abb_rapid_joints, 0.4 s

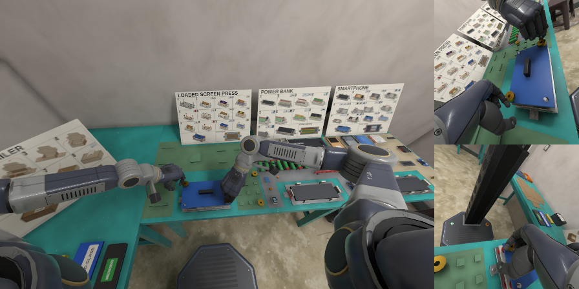R joints 41 73 -105 94 109 -75 -92, 333 -94 79, 0 0 -100, -77 64 0, 16, tips 15 21 125, 17 61 123, 7 44 74, -10 41 66, -21 39 60. L joints 59 86 -122 111 69 -25 5, 402 140 77, 0 0 -100, -58 82 0, 14, tips 15 -21 124, 16 -57 122, 6 -44 74, -10 -40 66, -21 -39 59. Torso joints 613. Base. Camera 109 -6 669, 65 -6 -76, -8 -100 0
T_ROB_R: MoveAbsJ [41.0,72.6,-104.6,93.8,109.2,-75.5,-92.4], vmax, fine, tool0;
T_ROB_R: g_MoveTo 16.3;
T_ROB_R: Set_thumb [15.0,21.1,124.8];
T_ROB_R: Set_index [16.7,61.3,123.4];
T_ROB_R: Set_middle [6.6,43.6,73.9];
T_ROB_R: Set_ring [-10.0,40.5,65.6];
T_ROB_R: Set_little [-21.4,39.3,59.7];
T_ROB_L: MoveAbsJ [59.0,86.2,-122.2,111.1,69.4,-24.9,5.5], vmax, fine, tool0;
T_ROB_L: g_MoveTo 13.8;
T_ROB_L: Set_thumb [15.0,-21.4,124.3];
T_ROB_L: Set_index [16.4,-56.6,122.0];
T_ROB_L: Set_middle [5.8,-43.8,74.4];
T_ROB_L: Set_ring [-9.8,-40.3,66.1];
T_ROB_L: Set_little [-21.0,-39.3,59.4];
Set_torso [612.7];
Set_base [0.0,0.0,0.0];

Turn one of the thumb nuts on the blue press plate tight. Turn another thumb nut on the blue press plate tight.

T_ROB_R: MoveAbsJ [37.5,71.6,-103.9,93.5,108.4,-74.1,-89.4], vmax, fine, tool0;
T_ROB_R: g_MoveTo 24.8;
T_ROB_R: Set_thumb [15.1,21.1,124.8];
T_ROB_R: Set_index [15.0,79.0,126.4];
T_ROB_R: Set_middle [6.6,43.7,74.1];
T_ROB_R: Set_ring [-10.0,40.3,65.3];
T_ROB_R: Set_little [-21.2,39.4,59.7];
T_ROB_L: MoveAbsJ [56.8,82.7,-120.2,111.6,62.7,-28.4,11.9], vmax, fine, tool0;
T_ROB_L: g_MoveTo 26.9;
T_ROB_L: Set_thumb [15.1,-21.0,124.3];
T_ROB_L: Set_index [13.3,-83.9,126.1];
T_ROB_L: Set_middle [5.7,-43.9,74.5];
T_ROB_L: Set_ring [-9.9,-40.2,65.6];
T_ROB_L: Set_little [-21.6,-39.3,59.5];
Set_base [0.1,-0.1,-0.1];
